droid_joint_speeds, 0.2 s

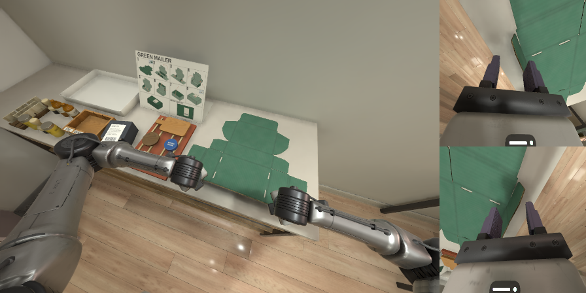R joints 64 40 -82 133 56 -106 149, 382 -154 923, 21 -16 -96, -87 -49 -11, 46. L joints 67 45 -84 135 58 -100 143, 380 174 927, 21 12 -97, 82 -57 11, 46. Torso joints 417. Base. Head 18 58. Camera 226 21 1472, 50 16 -85, 31 -95 0

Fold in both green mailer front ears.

[-0.22, 0.10, 0.08, 0.25, -0.15, -0.32, 1.17, 0.51, -0.15, -0.01, 0.04, 0.03, -0.23, -0.29, 1.06, 0.52, -0.002, 0.000, 0.000, 0.00, 0.00, 0.00]
